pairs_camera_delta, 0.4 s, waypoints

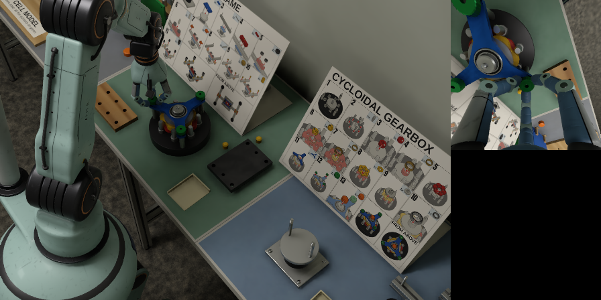R -193 -137 1535, 0 60 80, -92 -31 23, 19, tips 0 -16 147, 17 9 146, -14 9 146. Base. Camera 1265, 0 -59 -81

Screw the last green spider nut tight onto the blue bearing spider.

position x=-1 y=-1 z=+0 rotation rx=+0.0 ry=+30.8 rz=+41.1 grip=-15 thumb thumb_x=+1 thumb_y=+12 thumb_z=-6 index index_x=-17 index_y=-7 index_z=-9 middle middle_x=+14 middle_y=-8 middle_z=-8 | base forward=+0 left=+0 turn_left=+0.0
